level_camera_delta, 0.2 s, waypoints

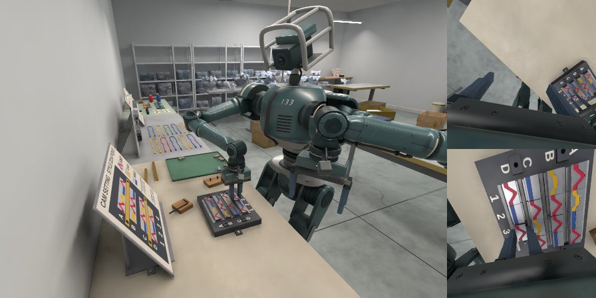R 48 524 764, 0 100 0, -93 0 -36, 21. L 237 342 481, 0 100 0, -82 0 57, 110. Base. Camera 574, 0 38 92, 100 0 0

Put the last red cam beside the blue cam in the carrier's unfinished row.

R500505500500500500491 B500500500
